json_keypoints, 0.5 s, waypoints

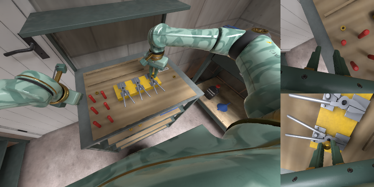R 496 -236 92, 0 0 -100, 81 59 0, 18. L 473 168 121, 50 3 -87, -51 -80 -32, 30. Base. Camera 156 -25 483, 52 -20 -83, -36 -93 0
{"right": {"points": [495.8, -235.9, 211.7, 480.8, -247.3, 91.7, 511.3, -225.0, 91.7]}, "left": {"points": [413.6, 164.7, 225.2, 460.7, 148.5, 113.2, 486.3, 188.4, 129.4]}, "base": [0.0, 0.0, 0.000]}

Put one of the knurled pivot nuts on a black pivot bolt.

{"right": {"points": [498.1, -233.0, 205.5, 490.8, -238.4, 85.5, 506.6, -226.0, 85.6]}, "left": {"points": [413.5, 164.7, 225.2, 460.6, 148.4, 113.2, 486.2, 188.3, 129.4]}}
